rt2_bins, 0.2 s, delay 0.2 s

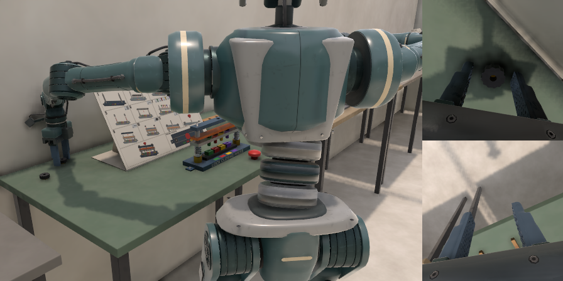R 420 -301 181, 0 0 -100, -50 86 0, 50. L 444 626 15, 0 -1 -100, 96 -26 0, 50. Base. Camera -816 237 502, 94 -9 -33, -10 -100 0

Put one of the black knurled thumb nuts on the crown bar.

0 128 128 128 128 128 128 138 128 128 128 128 128 128 231 128 128 128
